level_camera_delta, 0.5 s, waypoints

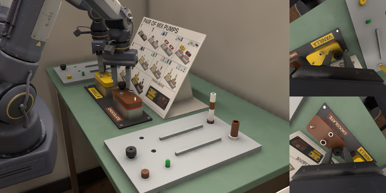R -85 365 890, 0 100 0, -98 0 21, 35. L -178 366 1067, 0 100 -1, 4 1 100, 35. Base. Camera 439, 0 42 91, 100 1 0

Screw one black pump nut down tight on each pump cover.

R501500500500374500500 L500500500500374500500 B500500500
